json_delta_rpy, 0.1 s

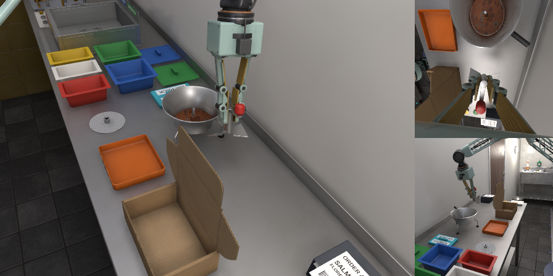R 894 234 214, -12 -26 -96, 99 -11 -10, 20. Camera 473 -367 753, 39 65 -66, 88 -47 5

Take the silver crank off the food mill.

{"arm": {"position": {"x": 0.4, "y": -4.1, "z": -22.2}, "rotation": {"roll": -1.4, "pitch": 1.2, "yaw": 2.5}, "grip": 0.00}}
